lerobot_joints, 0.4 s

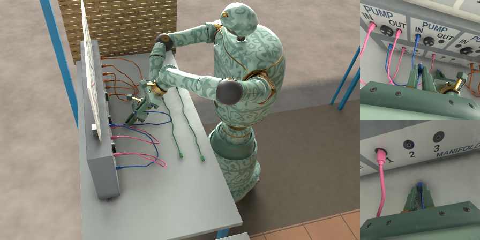R joints 99 0 -119 74 -146 68 -103, 629 19 24, 64 0 -77, 0 -100 0, 14. L joints 137 34 -124 111 -124 68 -117, 584 160 236, 64 0 -77, -1 -100 0, 12. Torso joints 297. Base. Camera 690 1123 1157, -20 -67 -71, -97 26 3
{"right_j1.pos": 99.3, "right_j2.pos": -0.1, "right_j3.pos": -119.0, "right_j4.pos": 74.1, "right_j5.pos": -145.7, "right_j6.pos": 68.0, "right_j7.pos": -102.8, "right_grip.pos": 13, "left_j1.pos": 136.7, "left_j2.pos": 33.6, "left_j3.pos": -124.3, "left_j4.pos": 110.5, "left_j5.pos": -124.2, "left_j6.pos": 67.7, "left_j7.pos": -116.8, "left_grip.pos": 10, "t1.pos": 296.9, "forward.pos": 0.0, "left.pos": 0.0, "turn_left.pos": 0.0}

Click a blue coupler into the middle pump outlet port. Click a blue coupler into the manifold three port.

{"right_j1.pos": 99.2, "right_j2.pos": -0.5, "right_j3.pos": -119.1, "right_j4.pos": 73.7, "right_j5.pos": -145.6, "right_j6.pos": 68.3, "right_j7.pos": -102.6, "right_grip.pos": 0, "left_j1.pos": 136.7, "left_j2.pos": 33.6, "left_j3.pos": -124.3, "left_j4.pos": 110.4, "left_j5.pos": -124.2, "left_j6.pos": 67.6, "left_j7.pos": -116.9, "left_grip.pos": 0, "t1.pos": 296.9, "forward.pos": 0.1, "left.pos": 0.0, "turn_left.pos": 0.0}
